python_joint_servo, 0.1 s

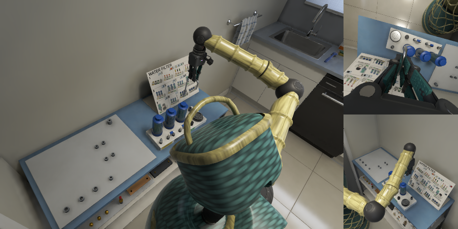R joints 116 61 84 102 106 105 -151, 688 -376 354, -2 -1 -100, -23 97 -1, 8. Torso joints 555. Camera -1 203 986, 56 -39 -73, -46 -88 11
arm.servo_j([2.030, 1.066, 1.459, 1.784, 1.857, 1.829, -2.630])
arm.gripper.move(0.008)
torso.move(0.555)

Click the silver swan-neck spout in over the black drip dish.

arm.servo_j([2.015, 1.138, 1.434, 1.804, 1.818, 1.812, -2.685])
arm.gripper.move(0.000)
